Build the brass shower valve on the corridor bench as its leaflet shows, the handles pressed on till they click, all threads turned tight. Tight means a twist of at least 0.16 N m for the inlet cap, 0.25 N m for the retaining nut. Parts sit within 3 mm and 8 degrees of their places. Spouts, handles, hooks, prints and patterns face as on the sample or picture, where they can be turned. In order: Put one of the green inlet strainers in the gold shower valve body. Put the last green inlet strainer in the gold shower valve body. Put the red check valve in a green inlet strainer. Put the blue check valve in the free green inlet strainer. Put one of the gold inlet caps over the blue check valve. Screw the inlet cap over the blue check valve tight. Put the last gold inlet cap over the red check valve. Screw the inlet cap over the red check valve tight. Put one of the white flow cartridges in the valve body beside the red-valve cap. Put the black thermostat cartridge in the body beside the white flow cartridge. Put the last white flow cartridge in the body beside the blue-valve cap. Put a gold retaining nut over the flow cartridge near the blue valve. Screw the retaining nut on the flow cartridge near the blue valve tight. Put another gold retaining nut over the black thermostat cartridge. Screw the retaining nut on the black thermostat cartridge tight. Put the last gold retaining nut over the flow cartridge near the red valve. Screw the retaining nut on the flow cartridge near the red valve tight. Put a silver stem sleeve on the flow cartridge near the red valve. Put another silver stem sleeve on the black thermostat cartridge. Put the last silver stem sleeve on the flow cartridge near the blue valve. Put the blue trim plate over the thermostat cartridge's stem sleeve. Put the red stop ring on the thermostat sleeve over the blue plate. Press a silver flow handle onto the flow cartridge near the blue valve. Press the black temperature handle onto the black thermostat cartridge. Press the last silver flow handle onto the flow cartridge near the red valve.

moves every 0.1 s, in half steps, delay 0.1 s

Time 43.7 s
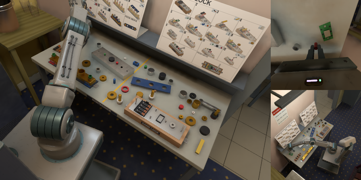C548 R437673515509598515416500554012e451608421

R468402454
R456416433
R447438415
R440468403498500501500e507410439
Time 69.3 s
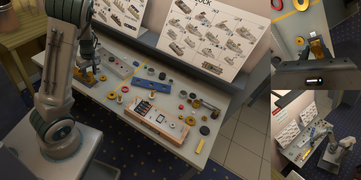C548 R460673422500600500435500424044e470552361

R500500500500376500500
R500500500500376500500
R502500499500376500500e551516497
R499500498500374500500
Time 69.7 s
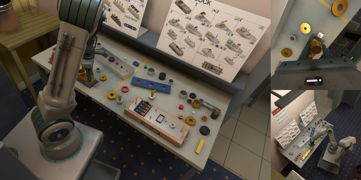C548 R460673422500600500517500401044e477554361

R500500500501376502500
R500500500498376501500
R500500500500376500500
R500500500500376500500
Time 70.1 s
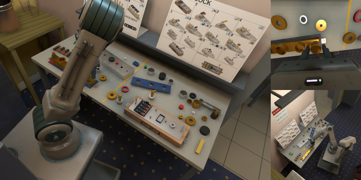C548 R460673422500600499587500451044e489558360

R500500500500376500500
R500500500500384500460
R501502502500424500460
R500500500500470500465
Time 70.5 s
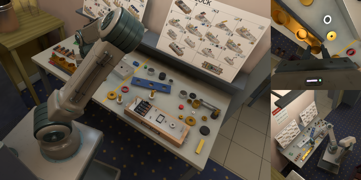C548 R460673422500600500595500532035e502566361

hold
hold
hold
R500500500500548500500
R500502500500596500500
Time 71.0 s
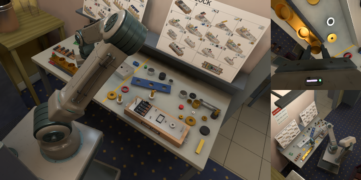C548 R460673422500600500594500535035e504568361

R499502498500620500500
R499502498500622500500
R499502498500624500500
R497502499500624500500
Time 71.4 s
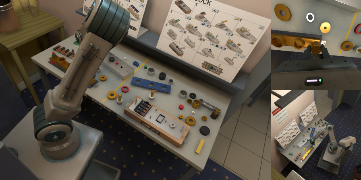C548 R460673422500600500589500454035e492560360

R497500499500624500500
R497500499500622500500
R498500501500622500500
R498500501500622500500
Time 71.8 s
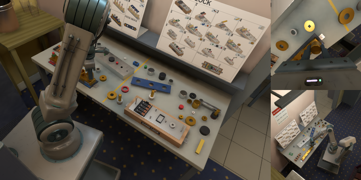C548 R461673422500600500522500402035e480555360

R498500501500624500500
R498500501500624500500
R498500501500622500500
R498500501500622500500
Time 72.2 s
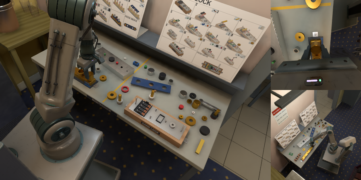C548 R461673422500600500439500421035e471552361

R498500501500622500500e480496504
R499500503500624500500
R499500503500624500500
R499500503500622500500
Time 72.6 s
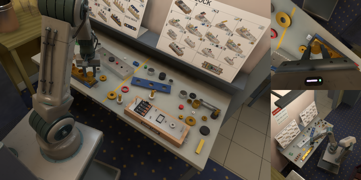C548 R460673422500600500400500496035e466551361

R499500503500622500500
R501500502500624500500
R501500502500624500500
R501500502500622500500
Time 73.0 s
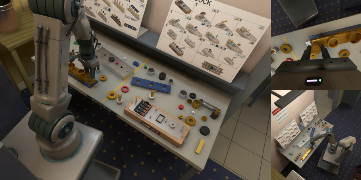C548 R460673422500600500433500574035e461550362

R501500502500622500500
R501500502500622500500
R501500502500624500500
R501500502500624500500
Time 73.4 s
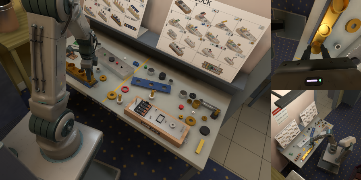C548 R460674422500600500513500599035e457550362

R503500501500622500500
R502500499500622500500e491500500
R500500500500624500500
R500500500500616500510
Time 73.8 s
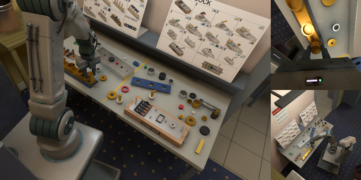C548 R460674422500600500584500554035e454550363

R500500500500574500509
R500500500500530500500
hold
R500500500500492500500
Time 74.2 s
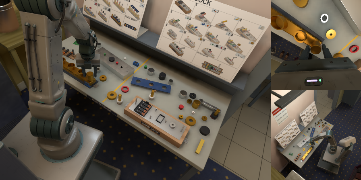C548 R461674422500600500599500512044e453550363

R499500498500450500500
R500500500500406500500
R500500500500382500500
R500500500500378500500
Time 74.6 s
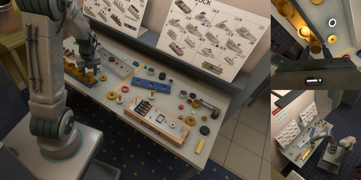C548 R460674422500600500585500553044e454550363

R500500500500378500500
R500500500500376500500
R500500500500376500500
R500500500500378500500
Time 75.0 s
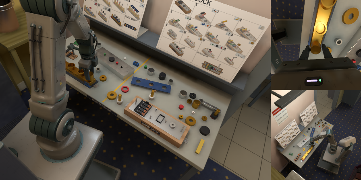C548 R460674422500600500514500599044e456550363

R500500500500378500500e523502496
R502500499500378500500
R502498499500378500500
R500498500500378500500
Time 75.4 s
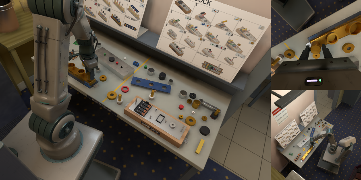C548 R461674422500600500434500575044e460550362

R500500500500378500500
R502500499498378501500
R502500499499376498500
R500500500500376500500e529504498
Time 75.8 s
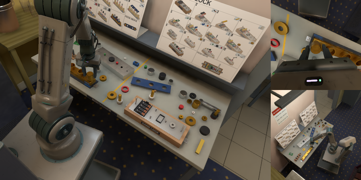C548 R461673422499600500400499498044e464551361

R498500501500378500500
R500500500500378500500
R500500500500378500500
R500500500500378500500
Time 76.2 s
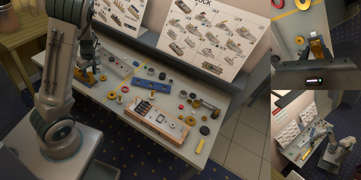C548 R460673422500600500438500422044e470552361

R502500499500378500500e542512497
R500500500500376500500
R500498500500378500500
R500500500500378500500
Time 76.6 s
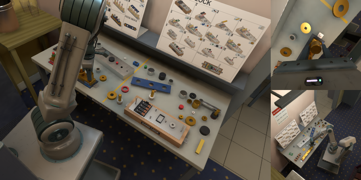C548 R460673422500600500520500402044e478554361

R500500500500378500500
R500500500500378500500
R500500500501378502500e568534499
R500500500501378502500
